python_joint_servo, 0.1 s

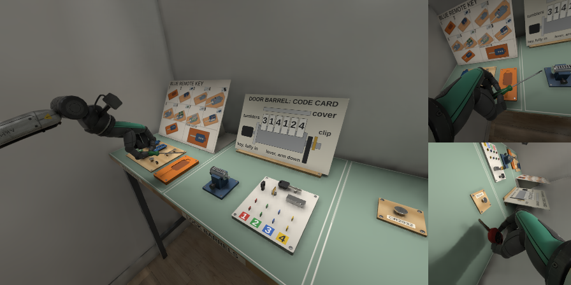R joints 112 58 -88 77 121 -64 -83, 651 -268 936, 43 0 -90, 2 100 1, 19, tips 15 22 124, 15 69 125, 6 45 63, -10 41 57, -22 41 52. L joints 64 104 -39 107 -76 58 -156, 500 442 969, 5 -28 -96, -98 -18 0, 2, tips 18 -34 106, 18 -58 108, 6 -44 67, -10 -41 60, -21 -38 55. Torso joints 144. Base. Head 27 13. Camera 203 43 1210, 78 45 -44, 44 -89 -12
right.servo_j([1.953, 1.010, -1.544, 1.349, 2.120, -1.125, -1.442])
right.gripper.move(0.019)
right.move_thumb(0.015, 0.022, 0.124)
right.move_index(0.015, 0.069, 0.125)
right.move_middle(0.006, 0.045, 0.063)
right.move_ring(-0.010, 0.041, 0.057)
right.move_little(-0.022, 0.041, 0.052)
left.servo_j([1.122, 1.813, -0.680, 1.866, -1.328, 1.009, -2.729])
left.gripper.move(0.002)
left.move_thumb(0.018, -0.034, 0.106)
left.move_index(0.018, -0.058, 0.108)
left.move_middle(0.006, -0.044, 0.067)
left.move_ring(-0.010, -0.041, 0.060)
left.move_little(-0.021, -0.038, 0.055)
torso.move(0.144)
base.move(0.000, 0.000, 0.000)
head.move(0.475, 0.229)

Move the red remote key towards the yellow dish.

right.servo_j([1.952, 1.010, -1.544, 1.348, 2.121, -1.125, -1.444])
right.gripper.move(0.004)
right.move_thumb(0.017, 0.044, 0.119)
right.move_index(0.018, 0.048, 0.119)
right.move_ring(-0.010, 0.042, 0.057)
right.move_little(-0.021, 0.041, 0.051)
left.servo_j([1.122, 1.812, -0.679, 1.867, -1.329, 1.010, -2.728])
left.gripper.move(0.000)
left.move_thumb(0.018, -0.041, 0.102)
left.move_index(0.019, -0.050, 0.104)
left.move_middle(0.006, -0.044, 0.068)
left.move_ring(-0.010, -0.040, 0.060)
left.move_little(-0.020, -0.038, 0.055)
base.move(0.000, 0.000, -0.005)
